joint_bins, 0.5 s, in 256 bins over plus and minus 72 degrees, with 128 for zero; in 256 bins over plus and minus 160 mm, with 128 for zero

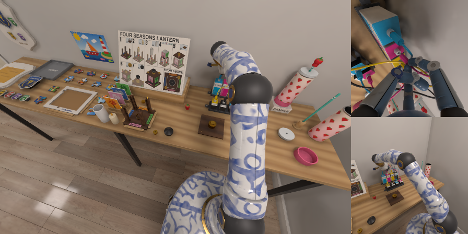R joints -14 40 1 65 -42 53 75, 748 41 172, 55 -40 -73, 54 -49 68, 14, tips 0 29 102, 8 0 143, -8 0 143. Torso joints 412. Base. Camera 12 171 629, 59 16 -79, 27 -96 0

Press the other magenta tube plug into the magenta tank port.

127 128 127 132 126 124 132 0 128 128 128 128 128 128 128 128 128 128 128 128 128
